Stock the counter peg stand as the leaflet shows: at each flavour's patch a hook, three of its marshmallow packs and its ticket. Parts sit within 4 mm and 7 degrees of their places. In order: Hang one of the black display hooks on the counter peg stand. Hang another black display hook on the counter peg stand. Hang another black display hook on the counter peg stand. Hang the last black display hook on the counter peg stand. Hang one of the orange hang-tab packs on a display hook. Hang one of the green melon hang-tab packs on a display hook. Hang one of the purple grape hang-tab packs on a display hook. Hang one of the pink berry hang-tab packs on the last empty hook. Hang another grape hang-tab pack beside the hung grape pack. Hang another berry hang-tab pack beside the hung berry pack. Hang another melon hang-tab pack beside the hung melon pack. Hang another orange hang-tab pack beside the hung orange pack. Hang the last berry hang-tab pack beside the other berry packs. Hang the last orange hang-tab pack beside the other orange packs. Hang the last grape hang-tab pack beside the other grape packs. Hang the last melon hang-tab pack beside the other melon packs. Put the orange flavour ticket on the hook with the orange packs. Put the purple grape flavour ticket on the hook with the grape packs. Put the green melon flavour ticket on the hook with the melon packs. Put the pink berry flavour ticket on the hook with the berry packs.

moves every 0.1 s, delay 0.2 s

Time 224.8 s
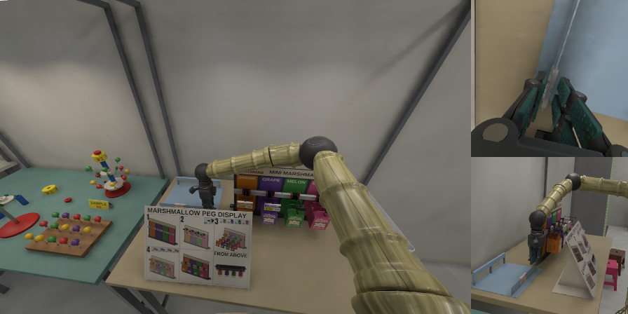C534 R462676394500600500510500599020e569571362

hold
hold
R500500500500500500488
hold
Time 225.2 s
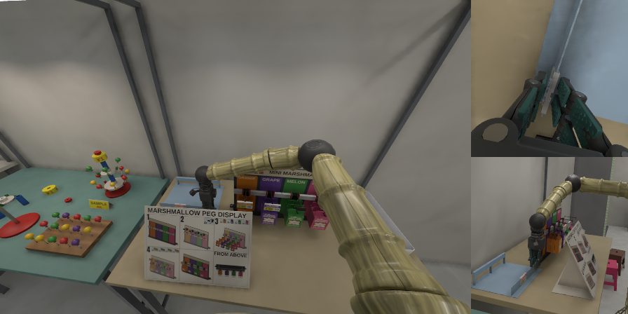C534 R462678394500600500510500599020e569572363

hold
R500500500
hold
R500500500500500500497
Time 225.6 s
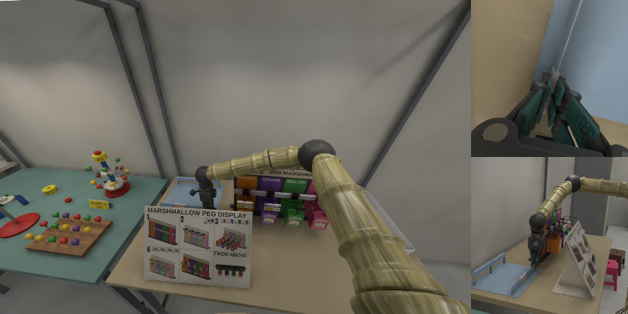C534 R462678394500600500510500599008e569572363

hold
hold
hold
Re494489500
Re488475499
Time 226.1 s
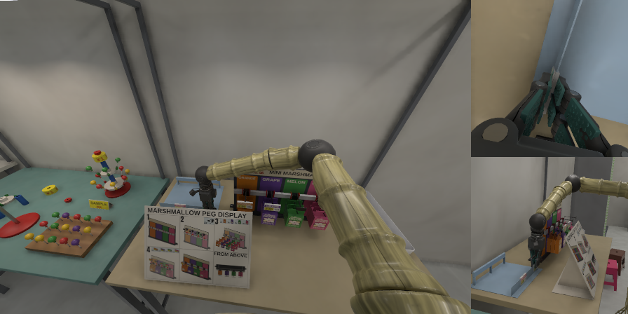C534 R462678394500600500510500599007e569572363

R499500500e483469498
Re481468497
Re480468496
Re480470495
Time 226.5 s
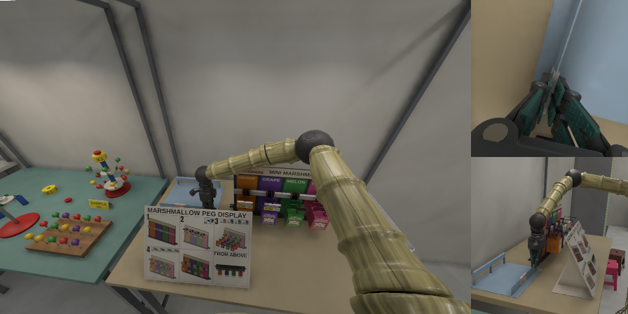C534 R462678394500600500510500599007e562560362

Re479474495
Re483478495
hold
hold
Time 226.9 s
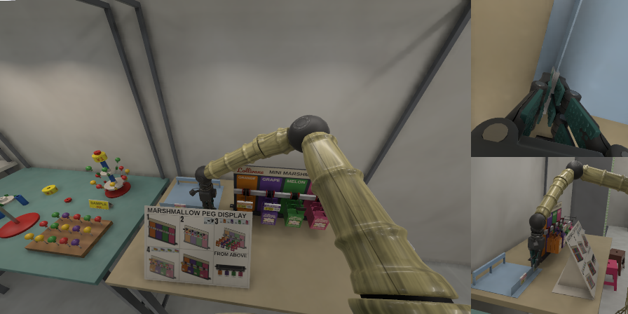C534 R462678394500600500510500600007e554549360

R500489500
R500478500
R499473499
R501474498
